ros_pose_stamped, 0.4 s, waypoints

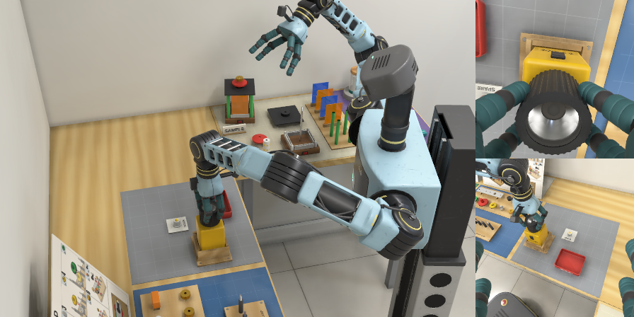R 344 -300 467, 58 53 -62, 63 -77 -7, 112, tips 19 -66 131, 19 66 131, -19 66 131, -19 -66 131. L 507 -28 151, 0 0 -100, -37 93 0, 37, tips 19 26 130, 19 -28 131, -19 -29 131, -19 27 131. Base. Camera 379 1243 1302, 3 -79 -61, -100 -3 -1
right_pose: {position: {x: 0.3436, y: -0.3004, z: 0.4673}, orientation: {x: -0.852, y: -0.287, z: -0.401, w: 0.176}}
right_gripper: {position: 0.1117}
right_thumb: {thumb_x: 0.0186, thumb_y: -0.0658, thumb_z: 0.1312}
right_index: {index_x: 0.0186, index_y: 0.0657, index_z: 0.1312}
right_middle: {middle_x: -0.0186, middle_y: 0.0657, middle_z: 0.1312}
right_ring: {ring_x: -0.0186, ring_y: -0.0657, ring_z: 0.1312}
left_pose: {position: {x: 0.5074, y: -0.0280, z: 0.1508}, orientation: {x: -0.189, y: 0.982, z: 0.001, w: 0.000}}
left_gripper: {position: 0.0371}
left_thumb: {thumb_x: 0.0188, thumb_y: 0.0256, thumb_z: 0.1302}
left_index: {index_x: 0.0186, index_y: -0.0277, index_z: 0.1307}
left_middle: {middle_x: -0.0186, middle_y: -0.0288, middle_z: 0.1307}
left_ring: {ring_x: -0.0186, ring_y: 0.0269, ring_z: 0.1307}
base: {forward: 0.0000, left: 0.0000, turn_left: 0.000}

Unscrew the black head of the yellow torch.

right_pose: {position: {x: 0.3433, y: -0.3002, z: 0.4676}, orientation: {x: -0.851, y: -0.287, z: -0.402, w: 0.176}}
left_pose: {position: {x: 0.5068, y: -0.0281, z: 0.1515}, orientation: {x: 0.033, y: 0.999, z: 0.002, w: 0.000}}
left_gripper: {position: 0.0519}
left_thumb: {thumb_x: 0.0188, thumb_y: 0.0350, thumb_z: 0.1303}
left_index: {index_x: 0.0186, index_y: -0.0348, index_z: 0.1309}
left_middle: {middle_x: -0.0186, middle_y: -0.0360, middle_z: 0.1309}
left_ring: {ring_x: -0.0186, ring_y: 0.0355, ring_z: 0.1308}
